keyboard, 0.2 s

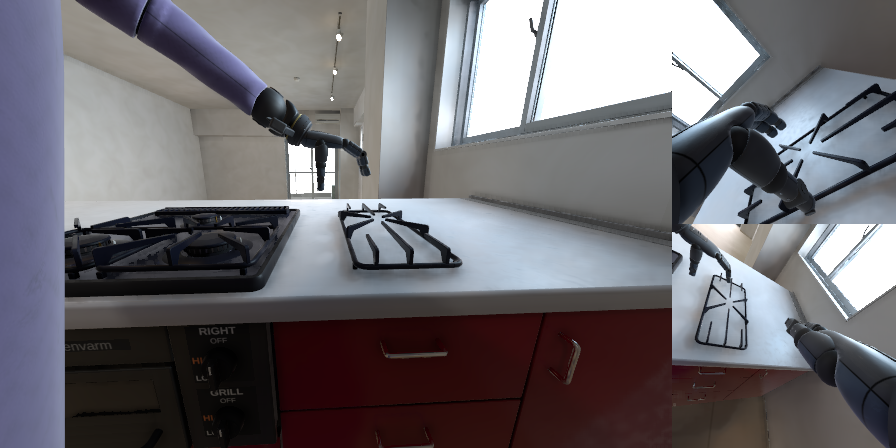R 137 -113 109, 1 100 5, 55 -5 83, 25, tips 51 88 63, 26 129 85, 7 129 85. L 14 22 492, 31 95 3, -94 31 -15, 83, tips 17 11 104, 26 -92 107, 7 -92 107. Camera 153, 0 25 97, 100 0 0

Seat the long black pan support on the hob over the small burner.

R> a14 f39 w14 i2 q6 l1 L> d9 f6 w5 e1 l1
